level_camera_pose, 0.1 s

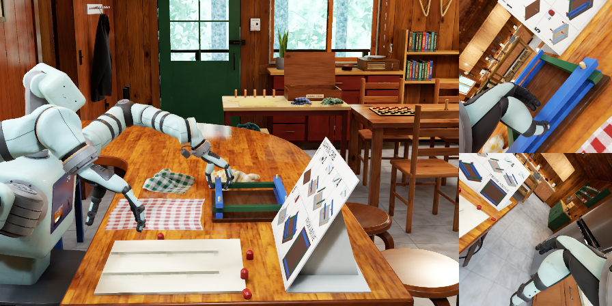R -210 384 1005, 0 100 0, 98 0 -20, 81, tips 13 -10 103, 18 89 104, 3 90 105. L -35 553 1767, 0 100 3, -100 0 2, 31, tips 13 -18 104, 17 -61 105, 4 -61 105. Base. Camera 1626, 0 24 97, 100 0 0
R448596501500600500598500480081t500500500i500500500m500500500 L491638692500600503400500502031t500500500i500500500m500500500 B500500500

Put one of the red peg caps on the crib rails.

R447596501500600500598500480081 L490631689500600501400500501031
